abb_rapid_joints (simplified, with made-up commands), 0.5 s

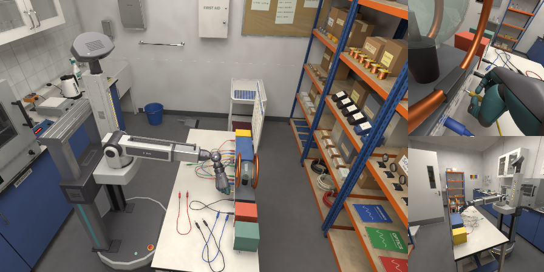R joints 2 85 128 -41 -67 108, 747 -130 31, 41 -1 -91, -2 -100 0, 0, tips 18 36 105, 19 57 103, 7 33 74, -8 29 67, -17 30 59. Torso joints 611. Base. Camera 645 -1098 1152, -5 81 -59, 100 6 1
MoveAbsJ [1.6,85.0,128.1,-40.6,-67.1,108.2], v10, fine, tool0;
g_MoveTo 0.0;
Set_thumb [18.3,36.3,105.0];
Set_index [19.3,56.5,102.9];
Set_middle [6.9,33.0,74.1];
Set_ring [-7.9,29.0,66.8];
Set_little [-17.2,30.4,59.3];
Set_torso [610.9];
Set_base [0.0,0.0,0.0];

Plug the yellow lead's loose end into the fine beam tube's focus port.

MoveAbsJ [1.7,85.0,130.1,-40.6,-67.0,108.2], v20, fine, tool0;
Set_thumb [19.9,40.4,101.9];
Set_index [19.3,53.6,101.9];
Set_middle [6.9,32.9,74.7];
Set_ring [-7.9,29.1,66.2];
Set_little [-16.3,30.7,60.2];
